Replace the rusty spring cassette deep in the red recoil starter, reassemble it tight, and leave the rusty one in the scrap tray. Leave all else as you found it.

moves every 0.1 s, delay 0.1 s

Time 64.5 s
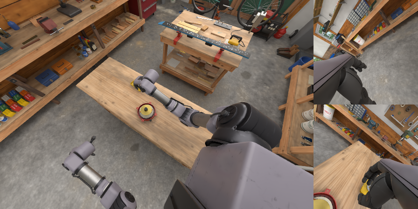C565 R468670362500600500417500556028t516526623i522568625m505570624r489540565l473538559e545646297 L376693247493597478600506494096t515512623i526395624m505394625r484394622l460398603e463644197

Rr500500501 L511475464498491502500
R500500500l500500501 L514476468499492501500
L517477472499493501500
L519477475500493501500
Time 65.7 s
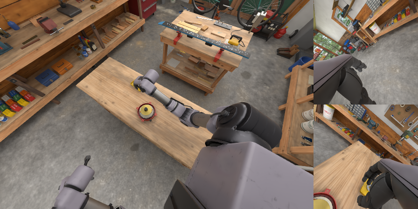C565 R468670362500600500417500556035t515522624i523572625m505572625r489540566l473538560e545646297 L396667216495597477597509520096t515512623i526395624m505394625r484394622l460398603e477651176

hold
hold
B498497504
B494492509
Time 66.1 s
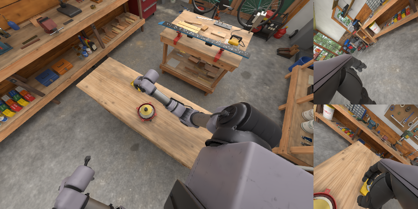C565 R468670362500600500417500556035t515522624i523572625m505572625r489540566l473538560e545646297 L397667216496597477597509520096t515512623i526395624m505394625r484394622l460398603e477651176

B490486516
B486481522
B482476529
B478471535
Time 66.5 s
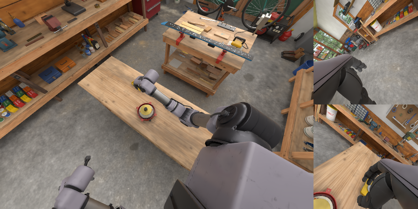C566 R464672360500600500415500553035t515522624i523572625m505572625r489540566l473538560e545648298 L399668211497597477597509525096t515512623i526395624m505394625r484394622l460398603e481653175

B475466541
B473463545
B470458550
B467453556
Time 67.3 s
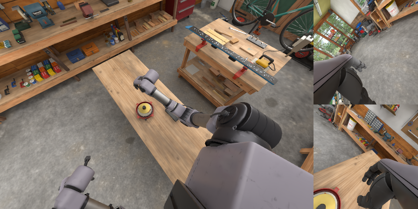C566 R470670359500600500415500553035t515521624i523572625m505572625r489540566l473538560e550646297 L404667211497597477597509524096t515512623i526395624m505394625r484394622l460398603e485651174

B458439571
B458439572
B458438573
B459439572
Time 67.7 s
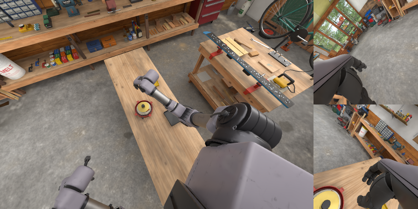C565 R470669362500600500416500554035t515521624i523572625m505572625r489540566l473538560e549645300 L403666215497597477597509523096t515512623i526395624m505394625r484394622l460398603e484650177

B458438573
L501500501500500500500 B459440570
B460442569
L500500500 B461443568
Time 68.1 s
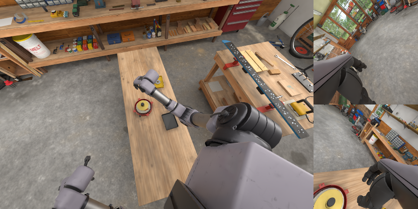C566 R468671360500600500416500554035t515521624i523572625m505572625r489540566l473538560e547646298 L401667213497597477597509523096t515512623i526395624m505394625r484394622l460398603e482652175

L499500500 B462444566
B463447562
B466451558
B469456553
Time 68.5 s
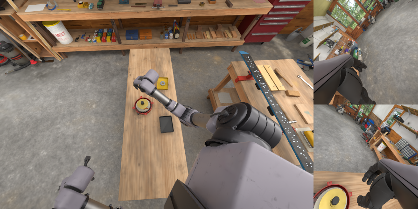C566 R470676361501600500416500554035t515521624i523572625m505572625r489540566l473538560e549652298 L403673213497597478597508523096t515512623i526395624m505394625r484394622l460398603e483657175

B471459549
B473464544
B477468539
B480473533
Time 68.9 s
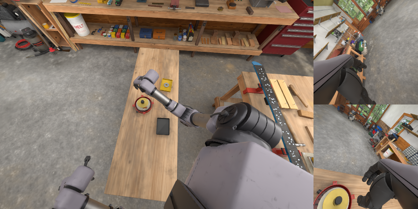C565 R470669363500600500416500555035t515521624i523572625m505572625r489540566l473538560e548645300 L401666216497597478597509522096t515512623i526395624m505394625r484394622l460398603e481650177

B484478526
B487483520
B491489514
B496494508
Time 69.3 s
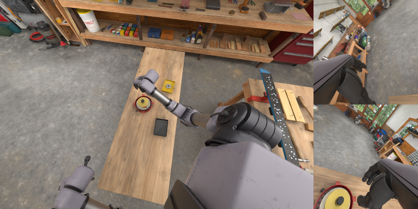C566 R466673358500600500416500554035t515521624i523572625m505572625r489540566l473538560e545649295 L398670211497597477597509522096t515512623i526395624m505394625r484394622l460398603e478654173

hold
hold
hold
hold
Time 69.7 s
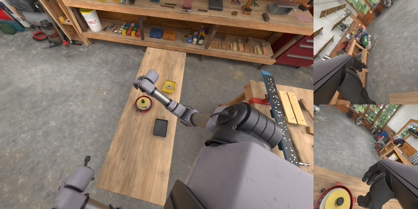C566 R466673358500600500416500555035t515521624i523572625m505572625r489540566l473538560e544649295 L397669212496597477597509522096t515512623i526395624m505394625r484394622l460398603e477654173

hold
hold
R500504500e500504500 L500504500e500504500
R500511500e500511500 L500511500e500511500
R500519500e500518500 L500518500e500518500
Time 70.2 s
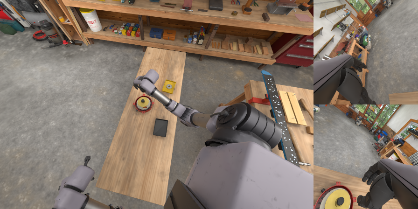C566 R466673358500600500416500555035t515521624i523572625m505572625r489540566l473538560e544649295 L397670212496597477597509522096t515512623i526395624m505394625r484394622l460398603e477654173

R500524500e500521499 L500524500e501521499
R500527500e501522498 L500528500e502522499
R500524500e501522499 L501525500e502522499
R500521500e500522500 L500521500e500522500
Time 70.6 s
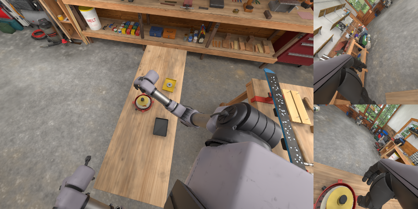C566 R467673361500600500417500555035t515521624i523572625m505572625r489540566l473538560e545647296 L397670215496597477597509521096t515512623i526395624m505394625r484394622l460398603e478652175

R500520500e500521500 L500520500e500521500
R500521500e500521500 L500521500e500521500
R500520500e500521500 L500520500e500521500
R500521500e500521500 L499521500e499521500
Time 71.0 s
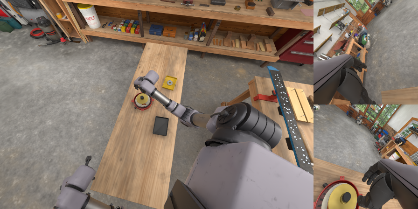C567 R468677358500600500416500554035t515521624i523572625m505572625r489540566l473538560e548651295 L401674211497597477597509523096t515512623i526395624m505394625r484394622l460398603e482656172

R500520500e500521500 L500520500e499521500
R500516500e499521501 L500516500e499521501
R500510500e499516502 L500510500e498516501
hold
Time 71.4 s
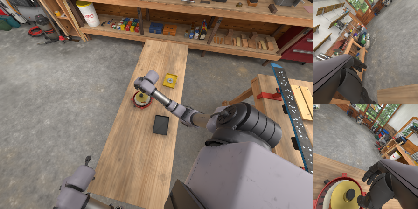C566 R469674360500600500417500556035t515521624i523572625m505572625r489540566l473538560e547649296 L398671215496597477597509521096t515512623i526395624m505394625r484394622l460398603e478654175

hold
R500500500
hold
hold
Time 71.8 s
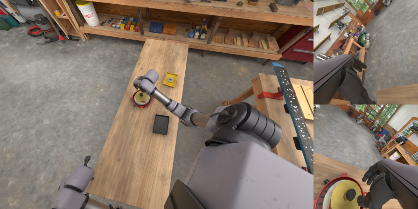C565 R470666360500600500417500556035t515521624i523572625m505572625r489540566l473538560e548642296 L400663214496597477597509521096t515512623i526395624m505394625r484394622l460398603e480647174

R500501499500494500500
R500500497500486500500
R500500496500476500500
R500500495500468500500
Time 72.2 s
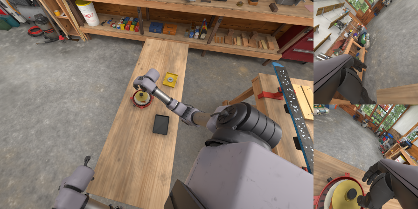C565 R470666359500600500410500544035t515521624i523572625m505572625r489540566l473538560e550642297 L400663214496597477597509521096t515512623i526395624m505394625r484394622l460398603e480647174

R499502495500465500500
R499505494499466500500
R500519496499478501500
R500532499t500501500i500498500m500499500
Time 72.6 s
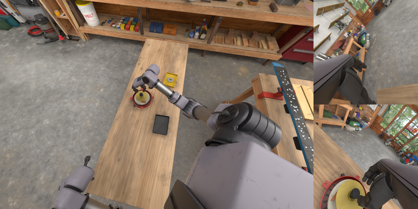C565 R470668357500600500400500497035t515521624i523572625m505572625r489540566l473538560e552638306 L400663214496597477597509521096t515512623i526395624m505394625r484394622l460398603e480647174

R501532499t500505500i499495500m500495500
R500521499500500500500t500508500i499495500m500492500
R500509500t500504500i499494500m500495500
Rt500503500i499495500m500495500
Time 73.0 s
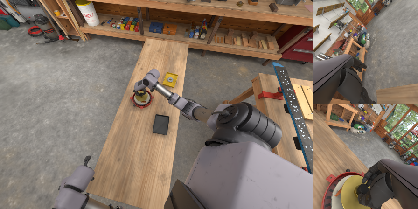C565 R470679357500600500400500494025t515526624i522567626m505566625r489540566l473538560e552638305 L400663214496597477597509521096t515512623i526395624m505394625r484394622l460398603e480647174

Ri500498500m500499500
Rt501509498i500496499m500497499r500501498l500500498
Rt502516495i500494497m500495497r500500497
Rt502516495i499493497m500494497r500500497l500500497
Rt501517495i499491497m500492497r500500497
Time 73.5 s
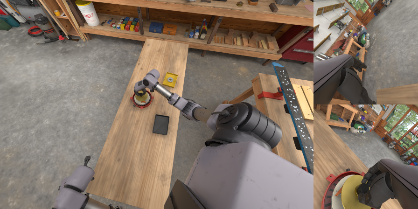C565 R470679357500600500400500494022t515528624i522565625m505565625r489540564l473538558e551638304 L400663214496597477597509521096t515512623i526395624m505394625r484394622l460398603e480647174

Rt501515496i499491498r500500497l500500498
Rr500500497l500500498
Rt501516496r500500497l500500498
R500500500500494500500t502522493i499489497m500490496r500501497l500500498
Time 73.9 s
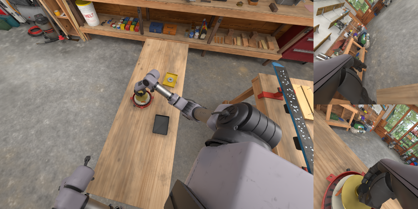C565 R470679357500600500400500494021t515528624i522564625m505564625r489540561l473538556e552638304 L400663214496597477597509521096t515512623i526395624m505394625r484394622l460398603e480647174

R499500501500484500500t502524492i499488496m500489496r500501497l500501498
R499500501500474500500t502524492m500488496l500501498
R499500501500465500500m500489496r500501498l500501498
R499501501500459500500
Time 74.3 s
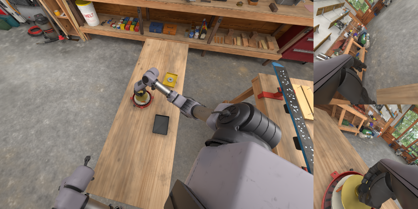C565 R470679357500600500404500473020t515529624i522564625m505563625r488541557l473539553e549636308 L400663214496597477597509521096t515512623i526395624m505394625r484394622l460398603e480647174

R499501501500457500500
R499500501499461500500t501513496i499493498m500495498
R499500501499468500500t499500500i500499500m500500501r500499501l500500501
R499500501500478500500t499499500i500500499m500501500
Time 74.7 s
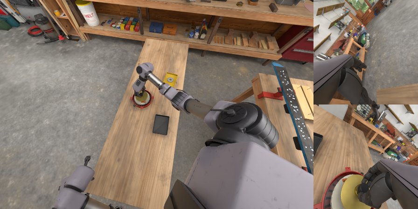C565 R470679357500600500434500425020t516529624i522564625m505563625r488542556l473539552e534627316 L400663214496597477597509521096t515512623i526395624m505394625r484394622l460398603e480647174

R499500500500490500500t499499500i500500499
Rt499499500m500501500
R500500500500499499500i500501500m500502500
Rt500495500i500504501m500506500
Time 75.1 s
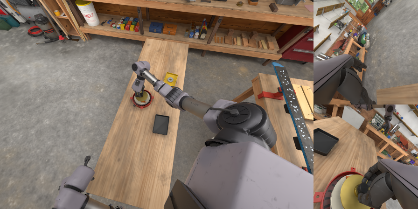C565 R470679357499600499451499413024t515526624i522566625m505565625r488541557l473539553e527623317 L400663214496597477597509521096t515512623i526395624m505394625r484394622l460398603e480647174

Rt500494500i501507501m500508500r500499504l500499503
Rt500495500r500499506l500499504
Rt500498500i500503500r500500507l500499505
R500500500501508500500m500500501r500500505
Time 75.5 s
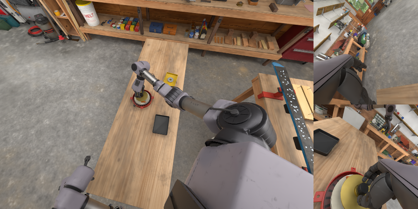C565 R470679357500600499451500413036t515521624i523572626m505572625r489540560l473538555e527623317 L400663214496597477597509521096t515512623i526395624m505394625r484394622l460398603e480647174

R500500500501522500500i500499500m500499500r500500503l500500503
R502501499500538500500t500501500r500500502
R501501499500551500500l500500501
R501501499500559501500
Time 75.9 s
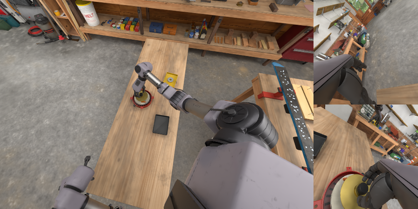C565 R470679357501600500428501431036t515521624i523572626m505572625r489540565l473538559e536629315 L400663214496597477597509521096t515512623i526395624m505394625r484394622l460398603e480647174

R500500499500560501500
R500500499500560501500
R499500499501560501500
R499500499501561501500
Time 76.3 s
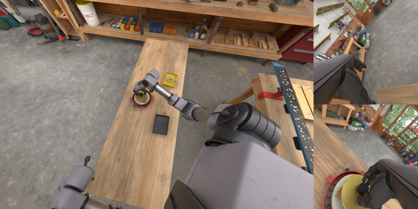C565 R470679357501600499401501510035t515521624i523572626m505572625r489540566l473538559e551640302 L400663214496597477597509521096t515512623i526395624m505394625r484394622l460398603e480647174

R499500499501561500500
R499499500501561499500
R499499500501562499500
R499500500502562499500i500499500
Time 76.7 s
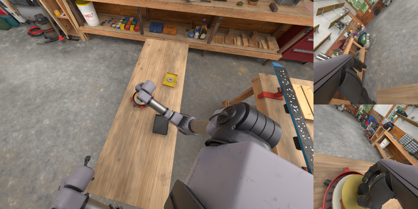C565 R470679357500600498445502584035t515521624i523572626m505572625r489540566l473538559e542645283 L400663214496597477597509521096t515512623i526395624m505394625r484394622l460398603e480647174

R499500500502561498500t500505499i500496499m500498499r500500499l500500499
R499500500501561498500t500501500i500498500m500499500r500499500l500499500
R499499501501561499500t500503500i500498500m500499500l500499500
R500498501501555499500t501508499i500496499m500496499r500500498l500500499
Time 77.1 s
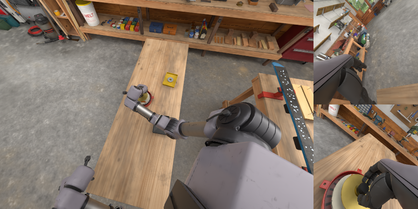C565 R470679357499600499532501595031t515524624i522569625m505571625r489540565l473538559e523640279 L400663214496597477597509521096t515512623i526395624m505394625r484394622l460398603e480647174

R501498500500547498500t501500500i500500499m500499500r500501500l500501500
R501499500500531498500t500498500i500502500
R501499501500514499500t500495501m500502501l500500501
Rt499498501r500500501
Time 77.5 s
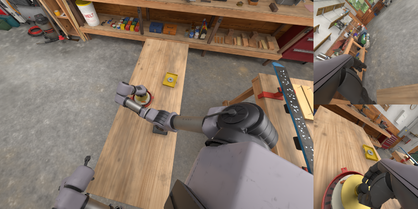C565 R470679357500600500583500555028t516525624i522569625m505569625r489540565l473538559e510630288 L400663214496597477597509521096t515512623i526395624m505394625r484394622l460398603e480647174

R500500499
hold
hold
R499500501t500503500i500499500m500498500
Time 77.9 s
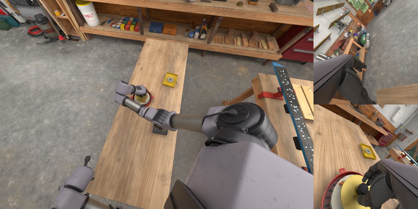C565 R470679357500600500585500553032t515523625i523570625m505570625r489540566l473538560e509630289 L400663214496597477597509521096t515512623i526395624m505394625r484394622l460398603e480647174

R499500501500498500500t500507500i500496500m500495500
R499500501500486500500
R500501500500470500500t500505499i500496500m500495500
R501501500500455500500t500500499i500496500m500499500
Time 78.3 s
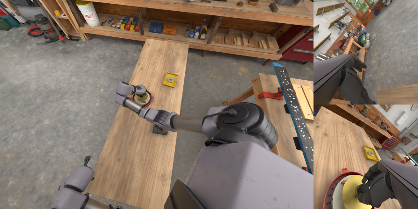C565 R470679357500600500576500564024t515528625i522567625m505566625r489540566l473538560e510631288 L400663214496597477597509521096t515512623i526395624m505394625r484394622l460398603e480647174

R501501500500446500500t500504499i500499500
R502501500500441500500t500512497i500498499m500496498r500500498l500500498
R502501499500438500500t501518495i500495498m500493497r500500497
R502501500501439501500t500519494i500494498m500492497l500500497
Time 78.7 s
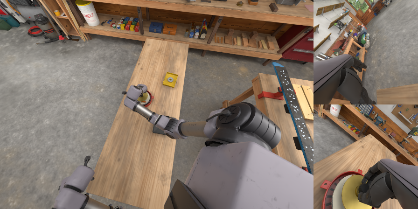C565 R470679357501600499508501600021t516529624i522565625m505566625r489540565l473538559e525641279 L400663214496597477597509521096t515512623i526395624m505394625r484394622l460398603e480647174

R502500501501439501500t500518495i500493498r500500497
R502500502500438501500r500500497l500500498
R502500502500438501500l500500498
R502500502500438501500i500494499r500500497l500500498
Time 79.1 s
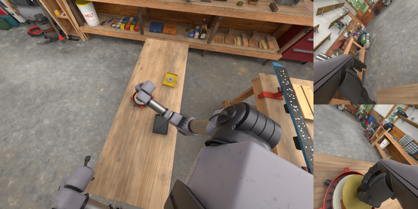C565 R470679357501600500427501568020t516530624i522564624m505565625r489540561l473538556e543645284 L400663214496597477597509521096t515512623i526395624m505394625r484394622l460398603e480647174

R501500502499440501500
R501500502499439500500t499517495r500501497l500501498
R500500502499439501500
R500500502499439501500
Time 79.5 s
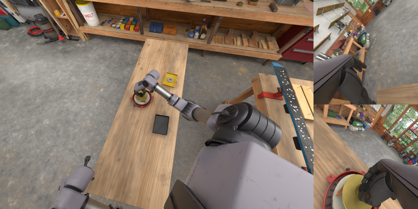C565 R471679357501600501401502486020t516530624i522564625m505566625r488541558l473538554e551639303 L400663214496597477597509521096t515512623i526395624m505394625r484394622l460398603e480647174

R500500502499442501500t499513497i500496499m500494498r500501499l500500499
R499499501498449500500t500504499i500498499m500498499r500499500
R499499501498462500500t500499500i500500499m500499500r500499501l500500501
R499499500499492500500i500501500m500501500l500500501
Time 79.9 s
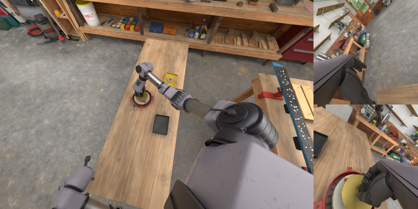C565 R471679357500600500440500420021t517529625i522565625m505566625r488541557l473538552e535628316 L400663214496597477597509521096t515512623i526395624m505394625r484394622l460398603e480647174

R499500499500522499500t499499500
R501501499500544499500t499500500m500501500
R500500499500555500500t500497500i500503500m500503500
R500500499500560501500t500493500i501507500m500506500r500500502l500499502
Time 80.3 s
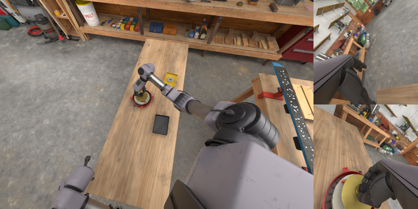C565 R471679357501600500415501447025t516527625i522567625m505568625r488541558l473538553e539631314 L400663214496597477597509521096t515512623i526395624m505394625r484394622l460398603e480647174

R499500499500561501500i501507500m500506500r500500505l500499504
R499500499500562501500t499496500i500503500m500503500r500499506l500499504
R499500499500561501500l500500504
R499500500501560500500m500499500r500500503
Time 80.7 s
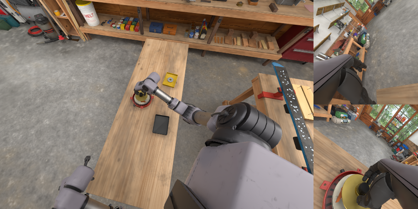C565 R470679357501600499405501533037t516521625i523573625m505573625r489540564l473537557e552641299 L400663214496597477597509521096t515512623i526395624m505394625r484394622l460398603e480647174

R499499500501561500500
R498500499501562499500
R499500500501561499500t500502500i500499500m500498500r500500501
R498499500501560499500t500504499m500499500
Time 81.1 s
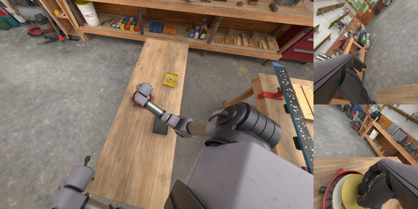C565 R470679357499600498465501594036t515521625i523573625m505572625r489540566l473538559e540645281 L400663214496597477597509521096t515512623i526395624m505394625r484394622l460398603e480647174

R499499500501561498500t500509498i500497499m500497499r500500499l500500499
R498500500501562498500t500503500i500498500m500497500r500499500l500500501
R498499501500560499500t500502500i500495500m500495500r500500501
R499498501500551499500t500501501i499493501r500500501l500500501
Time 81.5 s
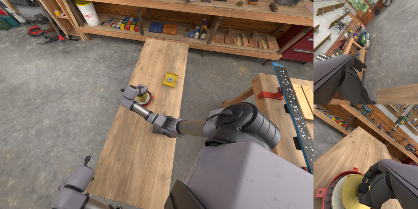C565 R470679357499600500551501586028t515527624i523570625m505569625r489540566l473538559e521639280 L400663214496597477597509521096t515512623i526395624m505394625r484394622l460398603e480647174

R500498500500538498500t500503500i500496500m500495500
R501500499500508498500t500503500i500496500m500495500
R501500499500478499500t500501500i500498500m500499500
R501501499499456500500t501507498i500495499m500497498r500500498l500500498
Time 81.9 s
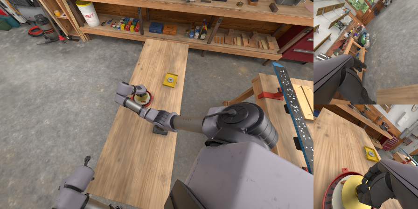C565 R470679357500600500577500564023t515527624i522566626m505565626r489540566l473538560e511631287 L400663214496597477597509521096t515512623i526395624m505394625r484394622l460398603e480647174

R500502499499445500500t501514496i499492497m500495497r500500497
R500501499500439500500t501517495i499490497m500494497r500500497l500500497
R501501499501438500500i499490497r500500497
R501501499501439501500m500494498r500500497l500500498
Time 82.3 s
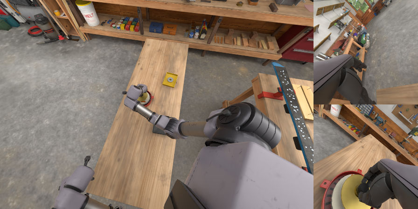C565 R470679357500600499508501600020t515529624i522566625m505565624r489540563l473538557e526641279 L400663214496597477597509521096t515512623i526395624m505394625r484394622l460398603e480647174

R501501500500439501500i499489497r500500497l500500498
R501501500500439501500r500500497l500500498
R500501499500439500500
R500501499499439500500r500501497l500501498
